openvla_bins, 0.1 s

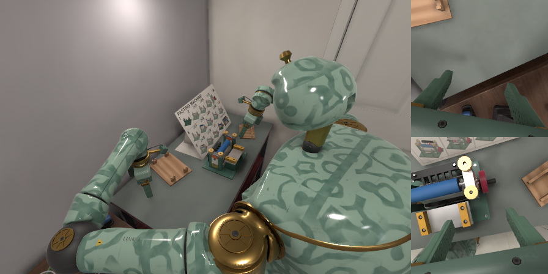R 194 -32 947, -24 67 70, 50 -54 68, 78. L -213 177 706, 3 79 61, 34 57 -75, 80. Base. Camera 1514, -3 -79 -61

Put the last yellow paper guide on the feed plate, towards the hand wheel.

135 114 130 128 128 128 199 128 128 128 128 128 128 186 128 128 128
